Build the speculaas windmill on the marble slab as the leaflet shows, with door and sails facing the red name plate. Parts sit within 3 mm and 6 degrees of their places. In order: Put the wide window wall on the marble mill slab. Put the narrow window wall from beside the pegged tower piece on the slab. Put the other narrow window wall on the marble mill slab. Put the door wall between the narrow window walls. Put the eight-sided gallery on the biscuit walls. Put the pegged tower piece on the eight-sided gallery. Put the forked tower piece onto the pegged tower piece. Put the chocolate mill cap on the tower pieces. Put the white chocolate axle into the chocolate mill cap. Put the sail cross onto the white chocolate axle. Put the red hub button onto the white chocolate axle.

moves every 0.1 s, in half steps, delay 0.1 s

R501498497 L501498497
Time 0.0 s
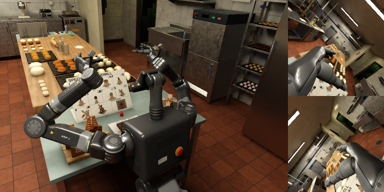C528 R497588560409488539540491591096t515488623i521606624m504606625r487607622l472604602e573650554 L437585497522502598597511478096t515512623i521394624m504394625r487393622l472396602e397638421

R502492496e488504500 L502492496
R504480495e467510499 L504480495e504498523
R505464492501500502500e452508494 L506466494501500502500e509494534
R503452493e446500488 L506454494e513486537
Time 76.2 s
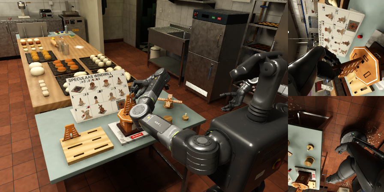C528 R633656518405531492531595496086t515496625i524598625m507597626r490540566l478539559e720622461 L493647506442573464552500415005t515466625i524446626m506446626r490458556l478458551e506629431

hold
hold
L499506498501504502500
L499514498500508504500
L498520497500506504500
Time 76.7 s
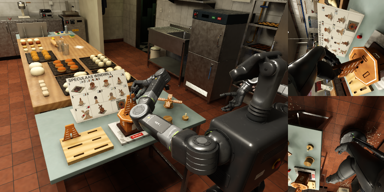C528 R633656518405531491531595496086t515496625i524598625m507597626r490540566l478539559e720621461 L493647506441573465551500414005t515466625i524446626m506446626r490458556l478458551e506630431

L498516497
L498516497
L501516497
hold
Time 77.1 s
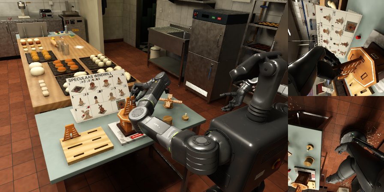C528 R633656518405531491531595496086t515496625i524598625m507597626r490540566l478539559e720621461 L493651506439572466549501413005t515466625i524446626m506446626r490458556l478458551e505632430

hold
hold
L499500498499500503500t500489497i499505498m500505498r500499500
L499502498499500505500t500496499i500502499m500502499
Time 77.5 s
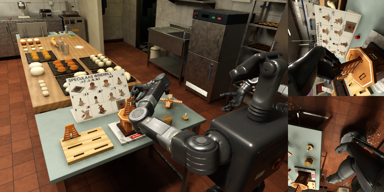C528 R633656518405531491531595496086t515496625i524598625m507597626r490540566l478539559e720621462 L493653506439572466549501413005t515466625i523446626m506446626r490458556l478458551e505633429

Lt500501500i500499500m500499500r500501500
Lt500501500i500498500m500499500r500501500
Lt500502500i500498500m500498500
Lt501502500i500497500m500497500
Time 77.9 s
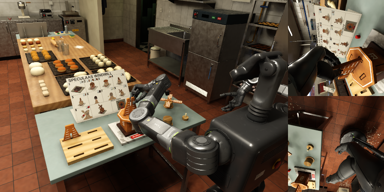C528 R633656518405531491531595496086t515496625i524598625m507597626r490540566l478539559e720621462 L493653506437570466549502413009t514468625i524445626m506445626r490458556l478458551e505633430

Lt501505500i500493500m500493500r500500501l500501501
Lt501506500i500491500m500491500r500502503
Lt500503500r500501506l501502505
Lt500499500r500501504l501501503
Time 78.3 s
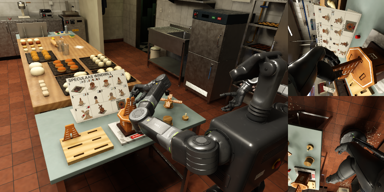C528 R633656518405531491531595496086t515496625i524598625m507597626r490540566l478539559e720621462 L493653506437570466549501413021t515473625i524437626m506437626r490460558l478459552e505633430

R507498496500502496500 Lt500500499i500497500m500497500r500500503
R519500496501502490500 L501496497t500506500i500492500m500492500r500500502l500501504
R536504497501504483500 L503486498t500508500i500491500m500491500
R555506498501506474500 L510468501501500497500m500493499r500500502
